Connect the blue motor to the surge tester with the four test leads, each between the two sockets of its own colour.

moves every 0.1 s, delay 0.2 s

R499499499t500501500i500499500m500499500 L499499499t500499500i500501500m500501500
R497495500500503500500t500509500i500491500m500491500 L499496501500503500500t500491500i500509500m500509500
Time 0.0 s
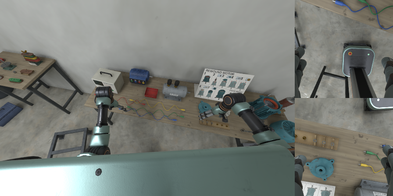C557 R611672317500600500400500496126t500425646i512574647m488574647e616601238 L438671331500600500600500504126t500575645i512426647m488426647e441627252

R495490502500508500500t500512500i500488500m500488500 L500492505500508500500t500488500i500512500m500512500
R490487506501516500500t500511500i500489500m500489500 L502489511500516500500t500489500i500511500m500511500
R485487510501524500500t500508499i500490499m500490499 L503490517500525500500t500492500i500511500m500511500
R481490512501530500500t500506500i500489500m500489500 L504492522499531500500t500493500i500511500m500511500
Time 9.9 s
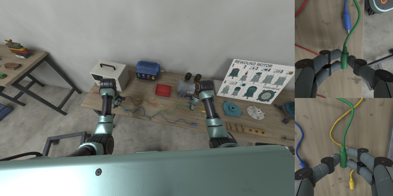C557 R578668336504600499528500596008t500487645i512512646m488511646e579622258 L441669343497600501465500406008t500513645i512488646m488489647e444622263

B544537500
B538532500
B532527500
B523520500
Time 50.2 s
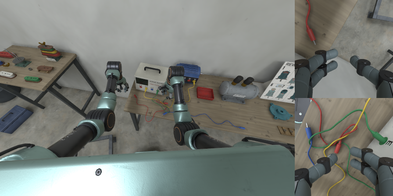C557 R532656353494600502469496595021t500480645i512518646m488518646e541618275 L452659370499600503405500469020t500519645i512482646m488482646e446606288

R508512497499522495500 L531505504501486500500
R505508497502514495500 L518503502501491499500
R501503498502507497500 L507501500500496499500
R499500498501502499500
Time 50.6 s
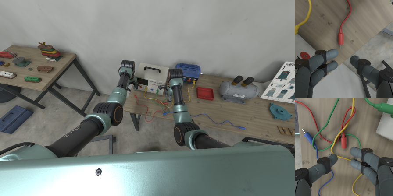C557 R537661351502600498505501600021t500481645i512518646m488518646e541618274 L468662373497600503415499448020t500519645i512482646m488482646e456599292

hold
hold
hold
L500499498
hold
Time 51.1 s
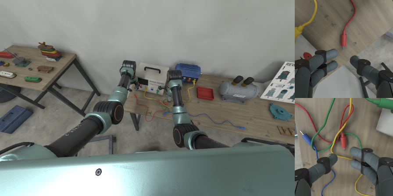C557 R537662351504600500509500600021t500481645i512518646m488518646e540619273 L469662373498600502416500446020t500519645i512482646m488482646e456598293

R499498499
hold
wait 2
R500501499 L500501499
R500507499e500507502 L500507499e499506502
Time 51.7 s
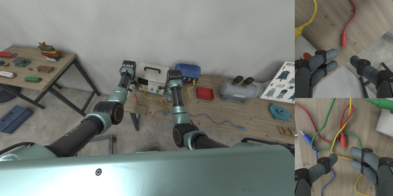C557 R537662351504600500508500600021t500481645i512518646m488518646e540619273 L469662373498600502416500446020t500519645i512482646m488482646e457598293

R500513499e500513502 L499512499e500513501
R500513499e500514502 L499512498e500514501
L500505499e500506501
hold
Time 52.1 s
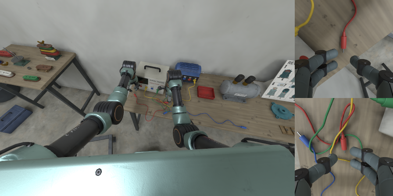C557 R537662351504600500508500600021t500481645i512518646m488518646e540618273 L469662373498600503416500446020t500519645i512482646m488482646e456597293

hold
hold
R500500499
hold
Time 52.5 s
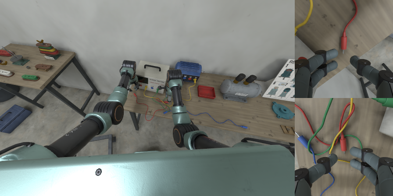C557 R537662351504600500508500600021t500481645i512518646m488518646e540619273 L469662373498600503416500446020t500519645i512482646m488482646e457598293

R500503500500499500500 L500501498
R501507500500498500500 L501503497501499500500
R501514500500497500500 L502507496
R501520500500497500500 L503511495
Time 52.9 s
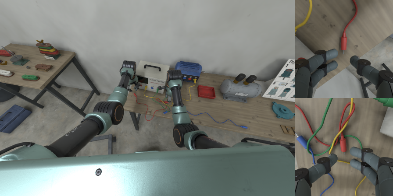C557 R537663351504600500507500600021t500481645i512518646m488518646e540619273 L469662373498600502416500446020t500519645i512482646m488482646e457598293

R501521500 L503513493
R501518499 L503513494
R500513499 L502514494
R500508499 L502514495
